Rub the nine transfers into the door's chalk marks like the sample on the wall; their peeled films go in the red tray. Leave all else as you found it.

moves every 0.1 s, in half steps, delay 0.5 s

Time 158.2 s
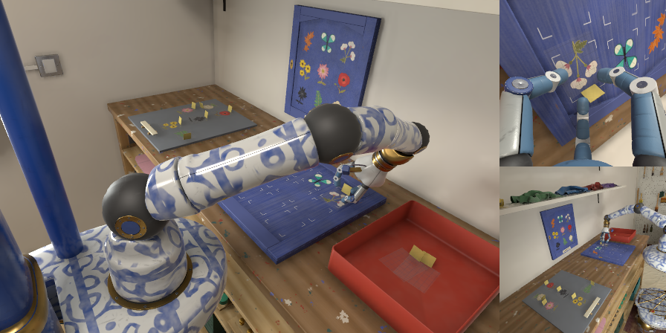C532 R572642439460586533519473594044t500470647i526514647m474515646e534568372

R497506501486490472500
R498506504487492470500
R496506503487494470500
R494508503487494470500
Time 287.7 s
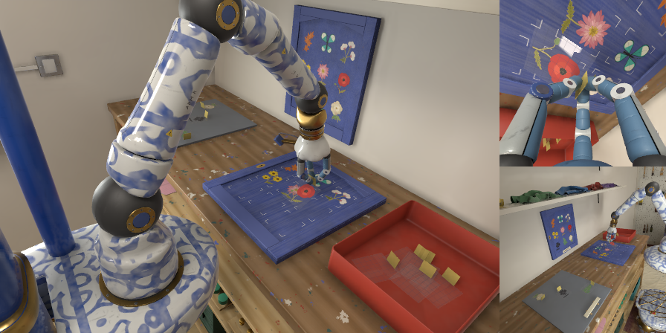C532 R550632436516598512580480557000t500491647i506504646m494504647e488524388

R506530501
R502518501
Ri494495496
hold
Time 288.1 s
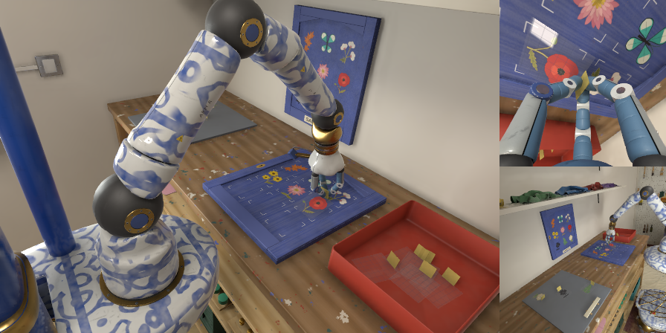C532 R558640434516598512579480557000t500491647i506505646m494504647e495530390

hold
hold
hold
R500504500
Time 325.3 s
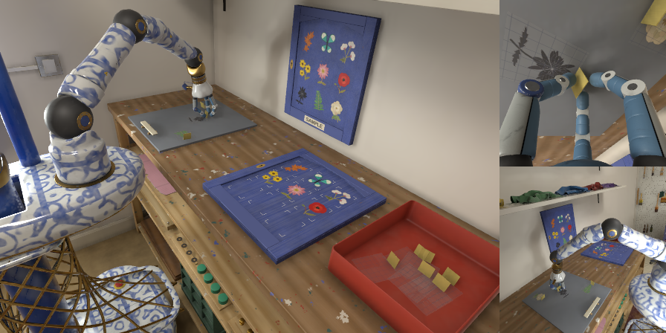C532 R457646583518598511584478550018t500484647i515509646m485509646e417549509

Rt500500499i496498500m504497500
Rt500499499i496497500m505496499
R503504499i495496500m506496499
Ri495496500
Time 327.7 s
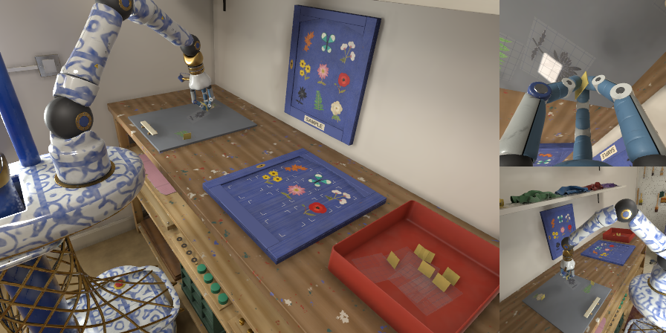C532 R459630560518597513582478553000t500490646i507504647m495503647e414529491

R509502441
hold
R505506498
hold
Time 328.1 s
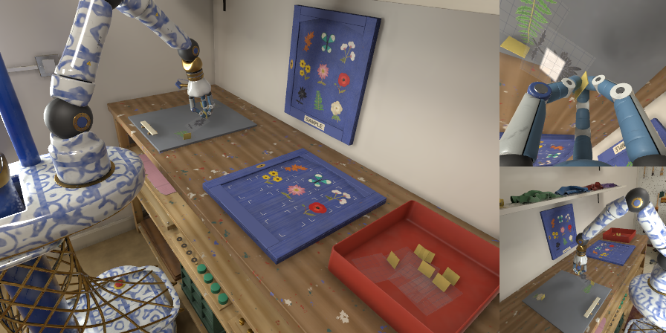C532 R461630539518598513580478556000t500490646i507504647m495503647e413521478

hold
B499496500
B498489500
B497479500
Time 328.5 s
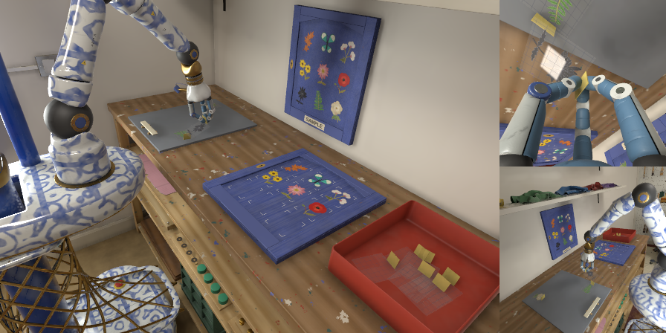C532 R462630531518598512579478557000t500490646i507504647m495503647e413519474

B497471500
B496464500
B494458500
B493452500
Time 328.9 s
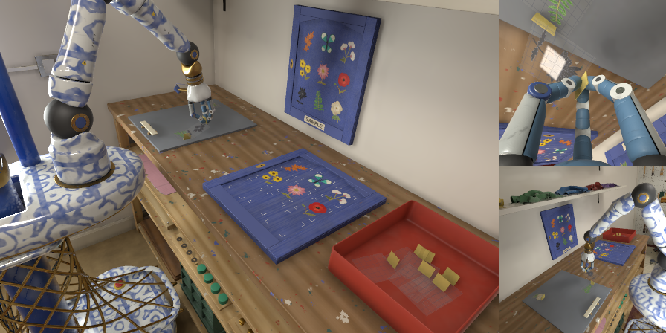C532 R463630528518598512579478557000t500490646i507504647m495503647e414519473

B492447500
B492443500
B492441500
B493440501
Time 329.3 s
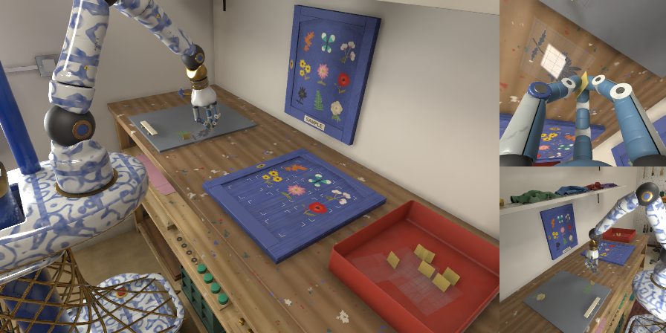C532 R470630514518598512579479557000t500490646i507504647m495503647e421519460

B494437504
B491440502
B491443501
B493450498
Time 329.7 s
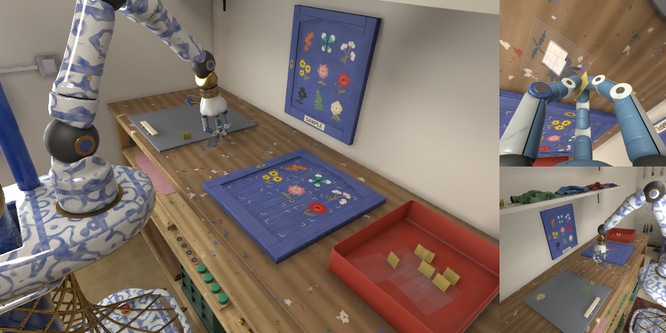C532 R483631498517598511580480557000t500490646i507504647m495503647e430519439

B494456498
B494463499
B496470499
B497474497
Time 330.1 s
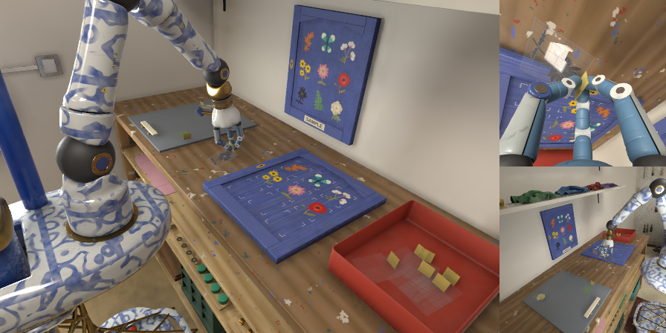C532 R493630475517598512579479557000t500490646i507504647m495503647e439517414

R499516527497498501500 B498482498
B500493500
hold
hold
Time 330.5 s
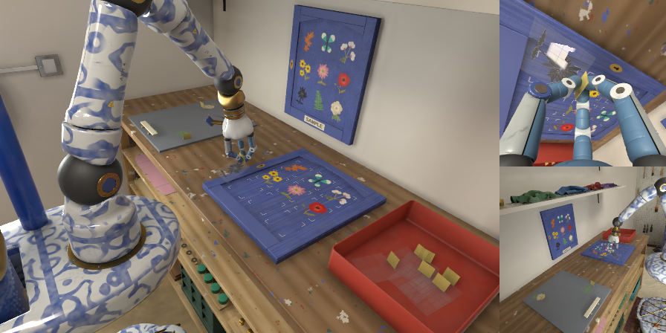C532 R500628457517598514579478557000t500490646i507504647m495503647e447517401

hold
hold
hold
hold
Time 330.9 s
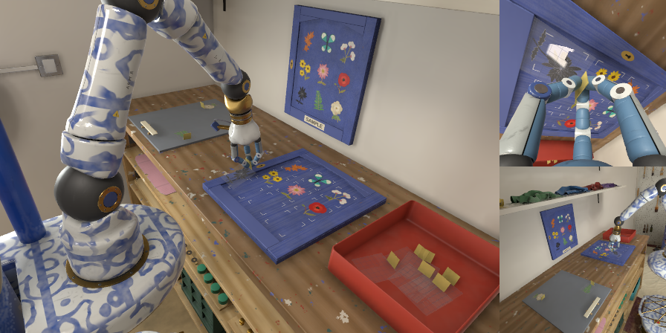C532 R503630456517598512579479557000t500490646i507504647m495503647e451519400

R519526499
R538548501
R542556502
R530550503
R515540501
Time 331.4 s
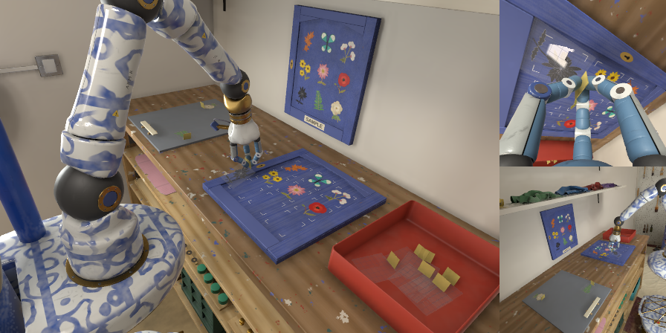C532 R503630456517598512579479557000t500490646i507504647m495503647e451519400

R508532502
R502520501
hold
hold
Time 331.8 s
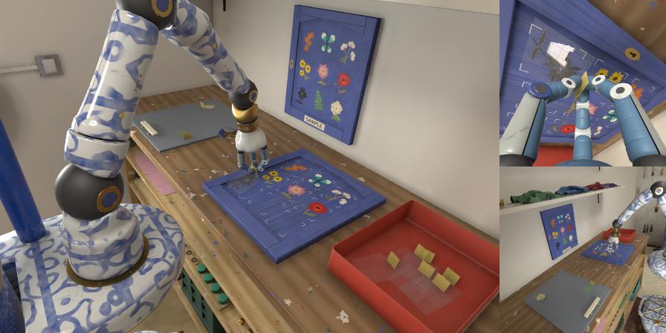C532 R509638456517598512579479558000t500490646i507504647m495503647e458524406

hold
hold
hold
hold
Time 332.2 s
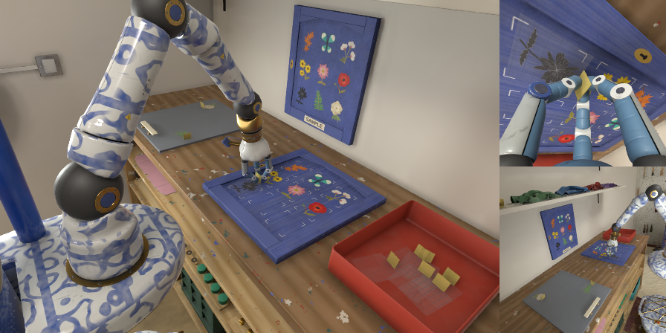C532 R511644457517598512579479558000t500490646i507504647m495504647e460526408

hold
Rt500505498i494496496m506496496
Rt500501499i499499498m501499498
Rt500497500i504502500m495502500
Rt500495500i506503500m493503500
Rm493503500
hold
Rm498501500
hold
R498488499
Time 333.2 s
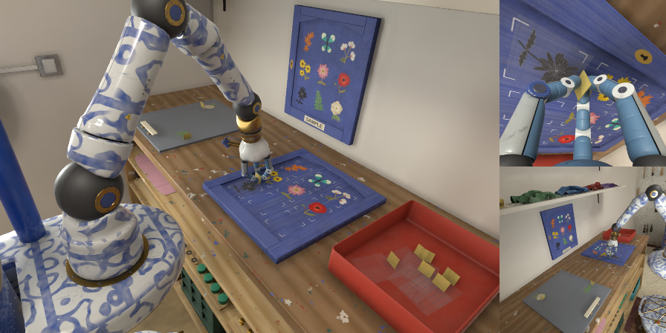C532 R511644457517598512579479558007t500488646i510506646m491505646e460526408

R498466499
R500462500
R500480500
hold
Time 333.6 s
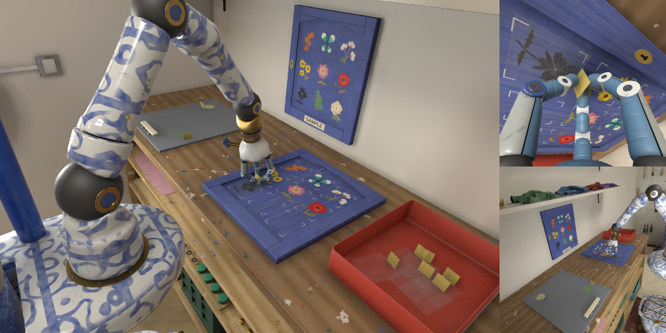C532 R510643457517598512579479558014t500485646i513508647m487507646e460526408

hold
R480506503491502513500t500502500i498498500m502499500
R461510508482502524500t500503499i495497498m505497498
R460520510482502524500t500513493i483490490m516491490
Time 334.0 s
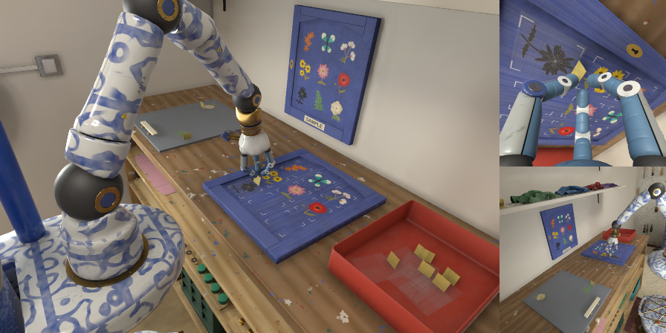C532 R510637457517598512579479558014t500485646i513508647m487507646e458523405

R472528505488502518500t500501499i498499499m502499499
R486534501494502511500t500508496i490494494m510494494
R496534498t500496503i504503503m496503503
R509526487499500502500t500499501i499500500m501500500
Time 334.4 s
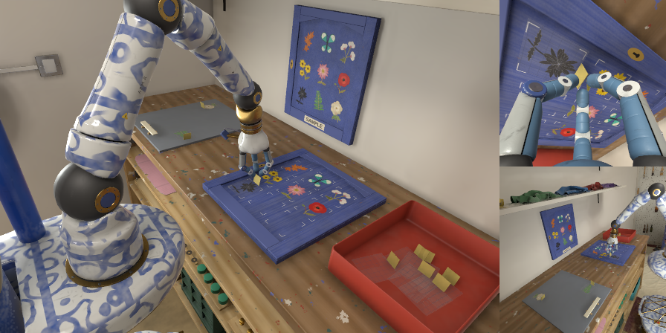C532 R506638457509599506581489558010t500487646i511506646m489506646e459525407

R519516474i500500501m500501501
R528508461t500501500i499500500m501500500
R526504457t500507497i491495495m509495495
R504504472t500508496i489494493m511494493
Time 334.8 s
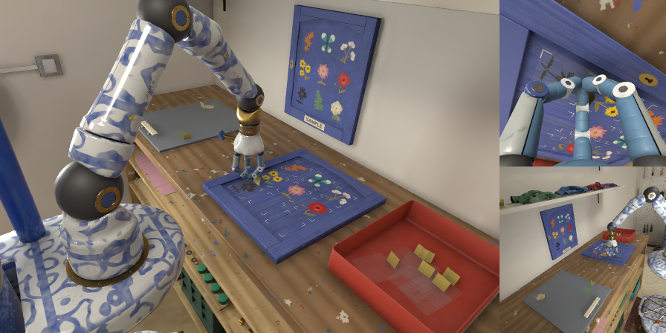C532 R502645457500600500582499557002t500490645i507504645m493504644e462529412

R477504496t500507497i490494494m509495494
R464504524t500504498i493496496m507496496
R465504535t500503499i494497497m506497497
R474504518t500496502i504503502m496502502
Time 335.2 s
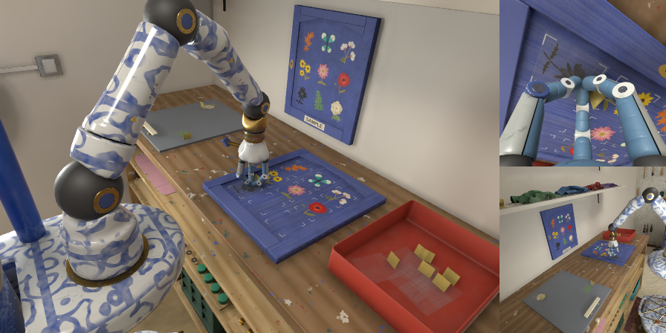C532 R507646451500600500582500557000t500492645i507504645m493504644e465529409

R484504487m496502502
R504504463m497502502
R520504456t500497502
R510506465t500497502m498501502
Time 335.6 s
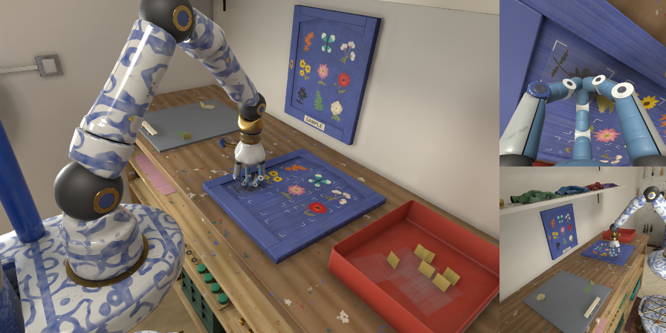C532 R501646453500600500582500557000t500492644i506503644m494503644e462528410

R489506478i502500502
R473506508m497501502
R468506530t500496502i502500501
R468508526
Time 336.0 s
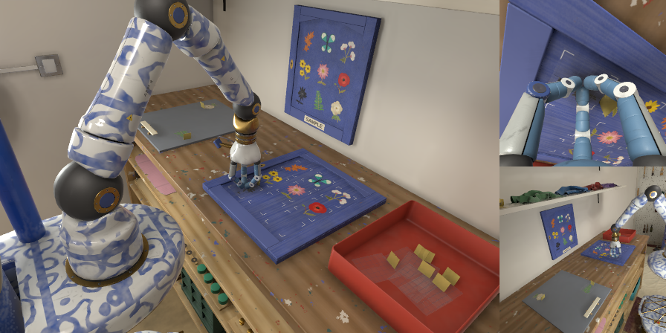C532 R501646449500600500582500557005t500490646i509506646m491505646e462526408

R473508503i502501501m498502501
R495508477
R518506459500500500500
R528498458
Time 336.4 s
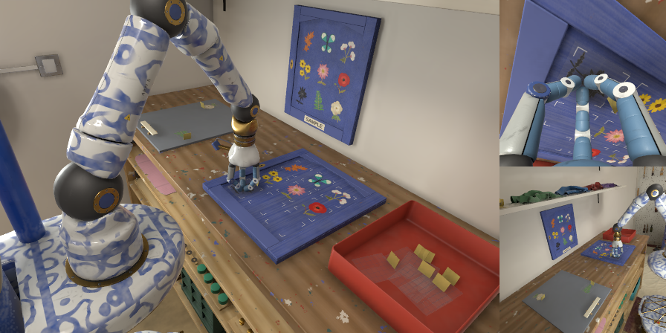C532 R496645450500600500582500557006t500489647i510505647m490505647e460525408

R522490469
R511490483t500499500m500499500
R504496493t500502499i499500499m501499499
hold
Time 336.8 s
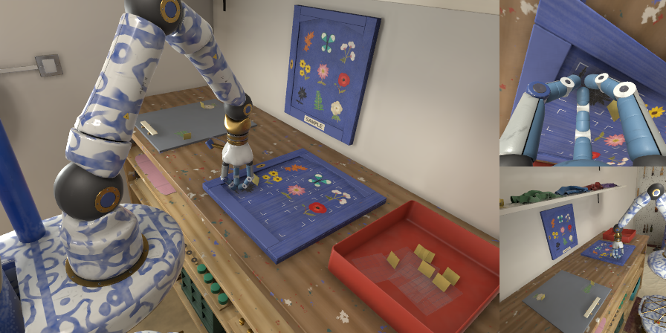C532 R496645446500600500582500557008t500488647i510506647m490506647e459524406

hold
R513484518t500498500i502501500m498501500
R528470536t500492500i507504500m493504500
R536468547
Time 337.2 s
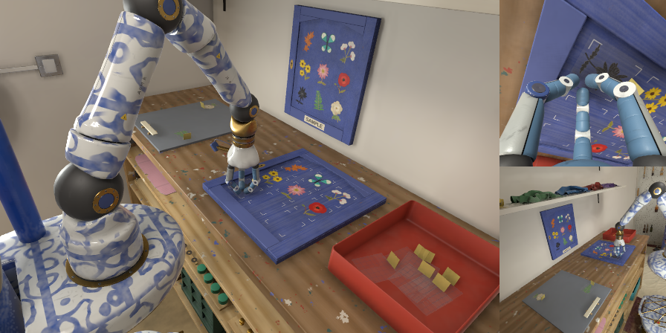C532 R498644442500600500582500557010t500487647i511506647m489506647e459523403

R539474549
R540484552
R540494547
R527500531
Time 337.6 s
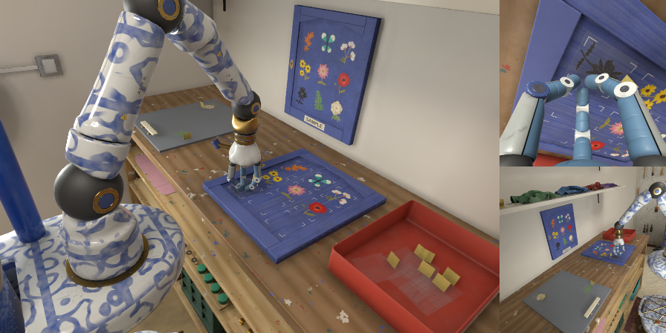C532 R502639446500600500582500557016t500483647i513508646m486508646e459523404

hold
hold
R500502500
R500506500
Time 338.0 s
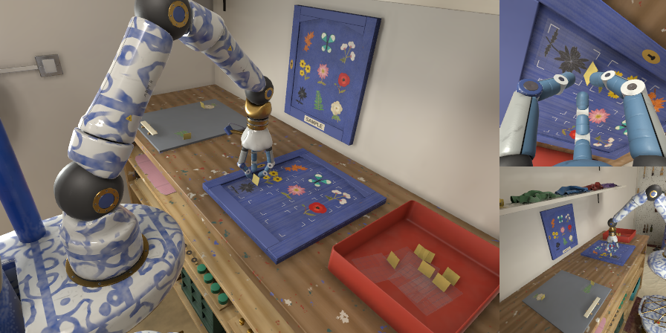C532 R510636455500600500582500557023t500480647i517510647m483510647e463528409

R499520497500498500500
R497536496500496500500
R499542497500496500500
R497538496
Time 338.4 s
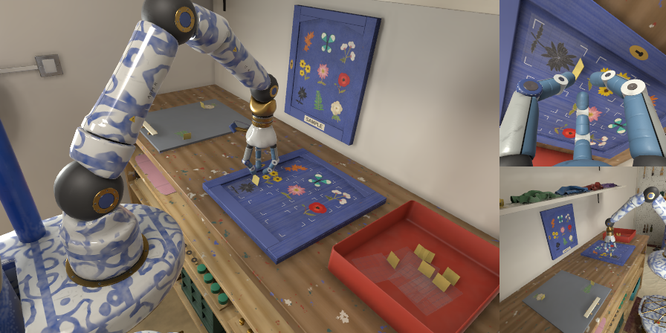C532 R511636457500600500582500557023t500480647i517510647m483510647e464528409

R499524497
hold
hold
hold
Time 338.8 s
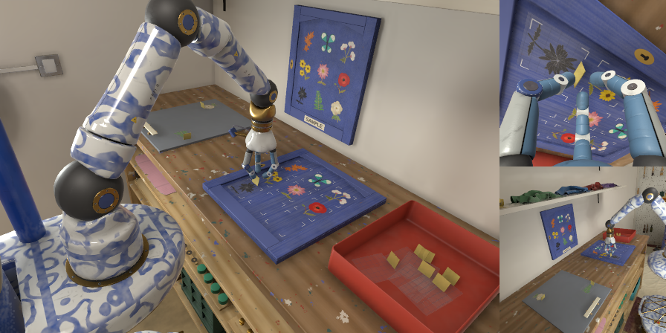C532 R511642457500600500581500559023t500480647i517510647m483510647e466530411

R497502496t500506500i496498500m504498500
R496502495500498500500
Rt500506500i496497500m504498500
R498502499t500506500i495497500m504498500
